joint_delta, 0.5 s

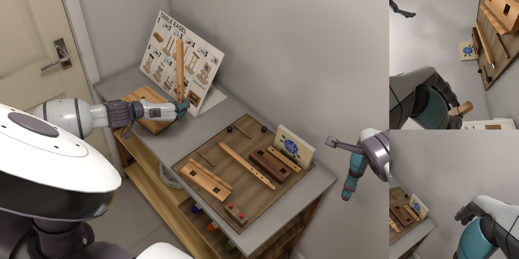R joints 9 110 12 127 81 -54 50, 576 -387 422, 0 0 -100, 100 0 0, 119, tips 21 -14 152, 30 130 154, 6 130 155. L joints 46 60 -50 111 5 -9 -8, 745 232 173, 91 3 -41, -14 96 -23, 15, tips 21 -41 153, 30 -75 155, 6 -77 154. Torso joints 521. Base. Camera -27 -307 1129, 55 34 -76, 52 -86 0

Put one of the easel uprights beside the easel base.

R499501500500500500500500t500500500 L485528527356418791418486t502478493i500515495m501506497 B500500500
